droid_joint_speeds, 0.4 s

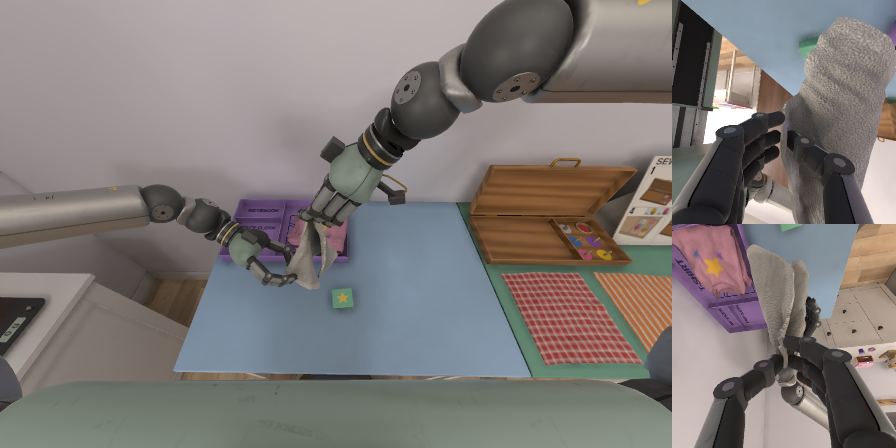R joints 124 39 -99 128 -45 20 21, 407 35 1148, 5 58 -81, -100 9 0, 1, tips 0 -9 144, 23 8 147, 0 10 145, -23 21 147. L joints 98 62 -122 117 -28 47 -47, 362 105 973, -38 -82 -43, 91 -41 -2, 1, tips 0 9 144, 23 -8 147, 0 -10 145, -23 -11 147. Torso joints 732. Base. Head 0 52. Camera 130 1 1452, 62 0 -79, 0 -100 0

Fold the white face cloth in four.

[0.08, -0.18, 0.03, -0.07, -0.10, 0.08, 0.08, 1.00, 0.000, 0.000, 0.000, 0.000, 0.000, 0.000, 0.000, 0.000, 0.000, 0.000, 0.000, 0.000, 0.35, 0.29, 0.01, 0.21, -0.46, -0.14, 0.04, 1.00, 0.000, 0.000, 0.000, 0.000, 0.000, 0.000, 0.000, 0.000, 0.000, 0.000, 0.000, 0.000, 0.000, 0.000, 0.000, 0.000, 0.00, 0.00]
